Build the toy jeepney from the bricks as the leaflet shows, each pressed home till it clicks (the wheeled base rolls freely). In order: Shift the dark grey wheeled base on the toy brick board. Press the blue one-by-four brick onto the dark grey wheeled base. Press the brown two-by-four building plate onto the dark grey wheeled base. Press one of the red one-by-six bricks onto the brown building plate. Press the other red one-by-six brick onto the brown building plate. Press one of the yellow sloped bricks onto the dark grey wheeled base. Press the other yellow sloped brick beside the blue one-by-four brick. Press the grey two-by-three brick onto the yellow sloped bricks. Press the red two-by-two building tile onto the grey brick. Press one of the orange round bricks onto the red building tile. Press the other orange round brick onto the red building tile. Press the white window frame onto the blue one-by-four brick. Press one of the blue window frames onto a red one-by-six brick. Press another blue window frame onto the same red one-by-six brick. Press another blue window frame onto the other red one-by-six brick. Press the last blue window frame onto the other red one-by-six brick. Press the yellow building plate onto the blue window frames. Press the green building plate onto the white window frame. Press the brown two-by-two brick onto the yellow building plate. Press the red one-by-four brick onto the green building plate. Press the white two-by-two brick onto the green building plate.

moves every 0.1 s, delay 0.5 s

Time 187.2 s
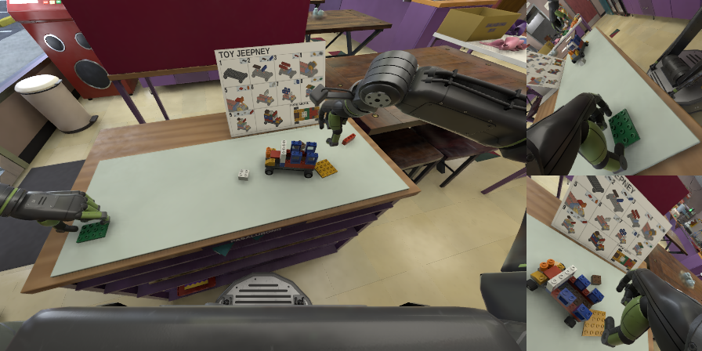C552 R550586354500600500482500598033t515514610i515581611m506544574r490540566l479539560e620548291 L388613298500600500404500473034t515487610i515419611m506456574r490459566l479461559e371552223 E500552

R500523500500497501500
R500514499
hold
R501500500500500500500
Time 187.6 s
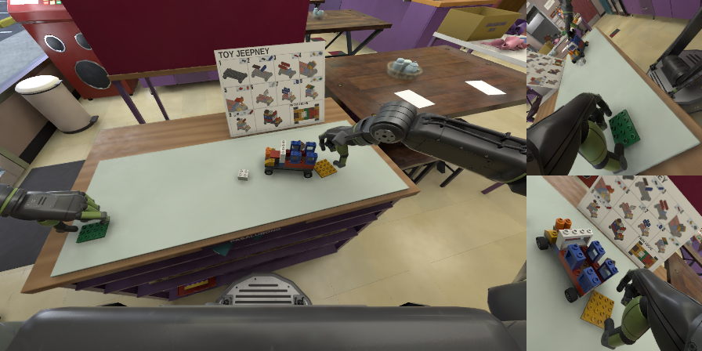C552 R555605353500600500461500592034t515513610i515581611m506544574r490540566l479539560e624554284 L388613298500600501404500473034t515487610i515419611m506456574r490459566l479461559e371553223 E500552

hold
hold
hold
R500502500
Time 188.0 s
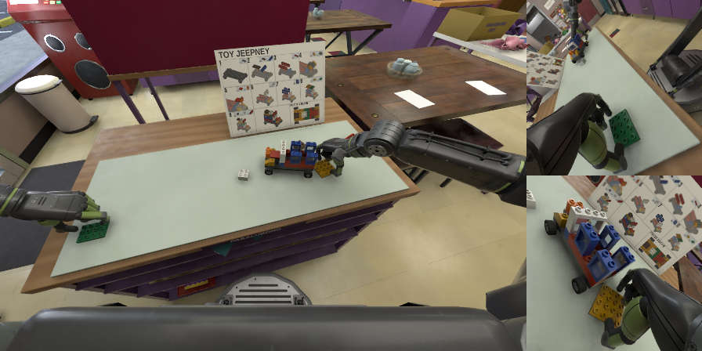C552 R555614353499600500457500590034t515513610i515581611m506544574r490540566l479539560e625558283 L388613298500600500404500473034t515487610i515419611m506456574r490459566l479461559e371553222 E500552

R500503500
R501504500
R501503500
R501503500
R501503500
hold
